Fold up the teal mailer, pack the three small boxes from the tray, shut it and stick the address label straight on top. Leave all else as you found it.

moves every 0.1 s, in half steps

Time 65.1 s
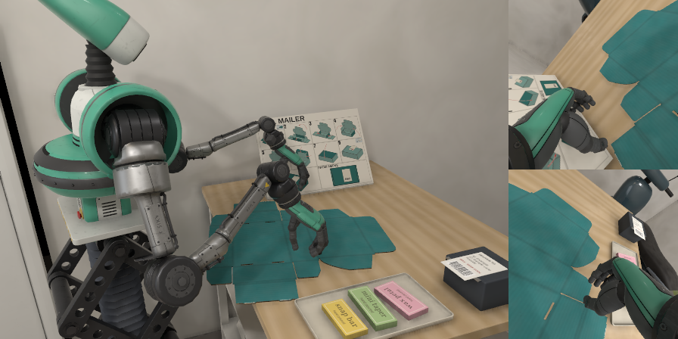C520 R527637479483599501598517497026t515526624i521567625m504568625r487568622l472570609e457617421 L525635584483598501402483504070t515496624i521411626m504411625r487410621l473409608e430601570

Re460526561
Re462522562
R498502499e473514547
Re487506523
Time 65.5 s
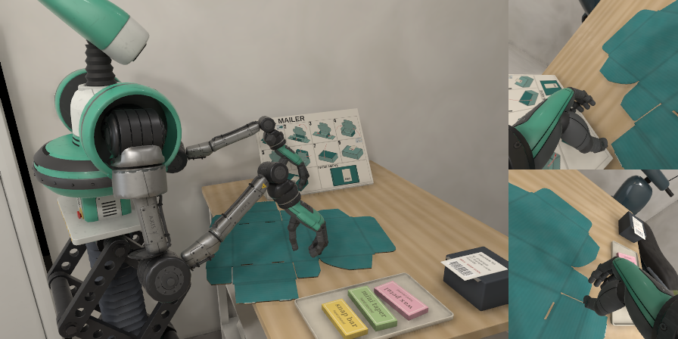C520 R526637479483599501598517497026t515526624i521567625m504568625r487568622l472570609e449622432 L525636584483598501402483504070t515496624i521411626m504411625r487410621l473409608e430601570

hold
hold
B499499501
B492495505
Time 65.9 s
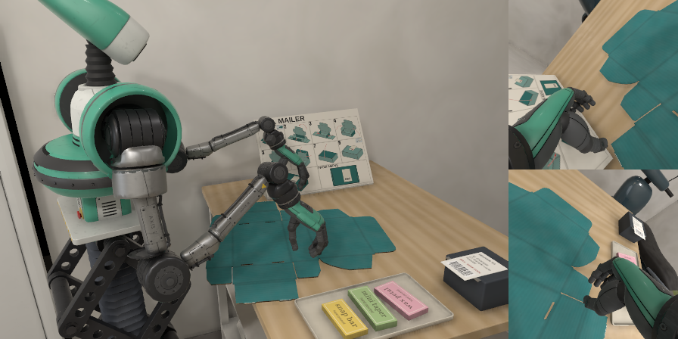C520 R526637479483599500599517497026t515526624i521567625m504568625r487568622l472570609e449622433 L525636584483598500402483504070t515496624i521411626m504411625r487410621l473409608e430601570

B482489512
B471483519
B465478523
B465478524
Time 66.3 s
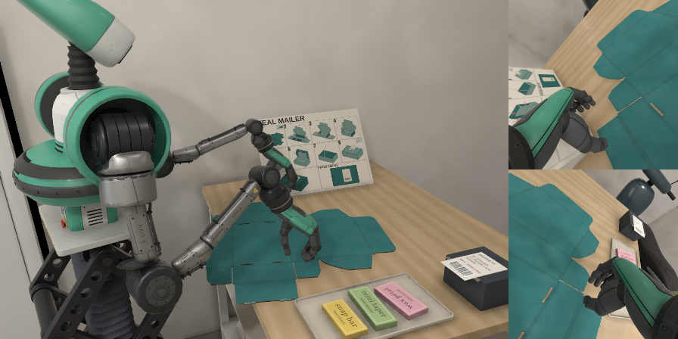C520 R520637472483599500599517503026t515526624i521567625m504568625r487568622l472570609e446622424 L513635578483599500402483498070t515496624i521411626m504411625r487410621l473409608e421601560

B471481520
R504502505499500502500 B480488514
hold
hold
